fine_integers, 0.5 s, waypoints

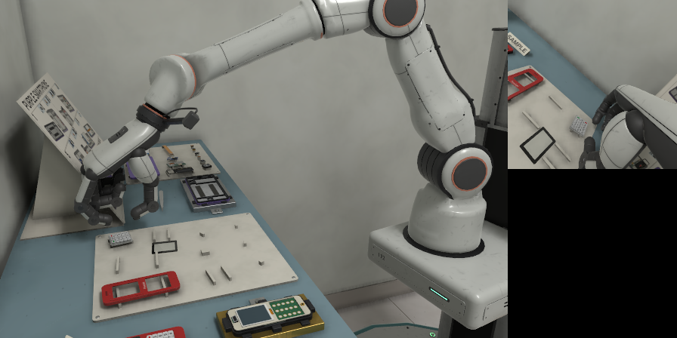R 722 -190 29, 0 0 -100, 100 -2 0, 17, tips 24 40 155, 24 94 157, 9 62 105, -14 57 94, -30 55 85. Base. Camera 829 577 394, -43 -84 -34, -89 45 -1
72172,-19026,2862,22389,22015,-32,1686,2444,3960,15467,2421,9391,15672,915,6162,10506,-1411,5704,9389,-3009,5542,8472,0,0,0

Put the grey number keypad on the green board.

73263,-16305,1687,22394,22020,-33,1705,2450,3968,15467,2455,9406,15667,915,6154,10507,-1416,5702,9385,-3037,5517,8423,1,-3,1
